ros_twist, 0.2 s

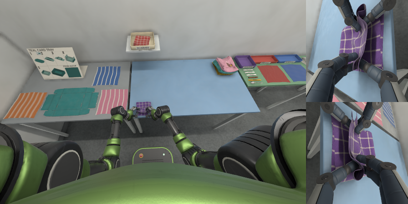R 492 27 790, 62 51 -59, 69 -1 72, 0, tips 0 -6 143, 12 7 145, -12 7 145. L 495 114 790, 61 -53 -60, -70 1 -72, 0, tips 0 6 143, 12 -6 145, -12 -7 145. Base. Camera 97 -3 1673, 48 -2 -88, -4 -100 0

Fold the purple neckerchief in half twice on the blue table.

right_twist: {linear: {x: -0.014, y: -0.001, z: -0.009}, angular: {x: 0.00, y: 0.00, z: 0.00}}
right_gripper: {position: 0.000}
right_thumb: {thumb_x: 0.000, thumb_y: 0.000, thumb_z: 0.000}
right_index: {index_x: 0.000, index_y: 0.000, index_z: 0.000}
right_middle: {middle_x: 0.000, middle_y: 0.000, middle_z: 0.000}
left_twist: {linear: {x: -0.014, y: 0.002, z: -0.013}, angular: {x: 0.00, y: 0.00, z: 0.00}}
left_gripper: {position: 0.000}
left_thumb: {thumb_x: 0.000, thumb_y: 0.000, thumb_z: 0.000}
left_index: {index_x: 0.000, index_y: 0.000, index_z: 0.000}
left_middle: {middle_x: 0.000, middle_y: 0.000, middle_z: 0.000}
cmd_vel: {linear: {x: 0.000, y: 0.000}, angular: {z: 0.00}}
